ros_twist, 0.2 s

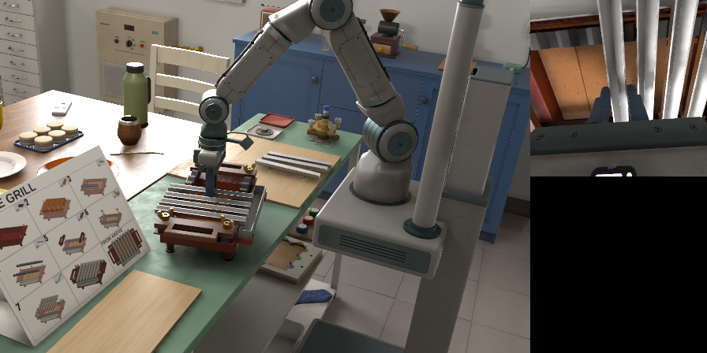R 444 237 124, 0 0 -100, -27 96 0, 23. Base. Camera -164 1429 802, 33 -84 -43, -92 -39 7

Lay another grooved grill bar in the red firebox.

twist: {linear: {x: -0.004, y: -0.002, z: -0.016}, angular: {x: 0.00, y: 0.00, z: 0.00}}
gripper: {position: 0.000}
cmd_vel: {linear: {x: 0.000, y: 0.000}, angular: {z: 0.00}}
